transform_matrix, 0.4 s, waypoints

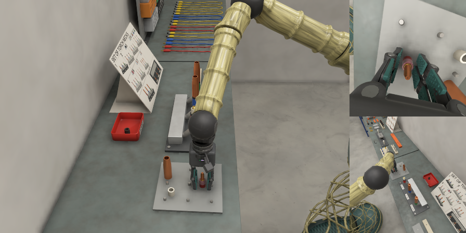R 726 48 31, 1 0 -100, 99 -16 1, 33. Base. Camera 825 869 879, -2 -82 -58, -100 6 -5
matrix: 0.158 0.987 0.007 0.726 0.987 -0.158 0.004 0.048 0.005 0.007 -1.000 0.031; gripper: 0.033
base: 0.000 0.000 0.000

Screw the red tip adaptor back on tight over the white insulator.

matrix: 0.158 0.987 0.007 0.726 0.987 -0.158 0.004 0.049 0.005 0.006 -1.000 0.031; gripper: 0.000
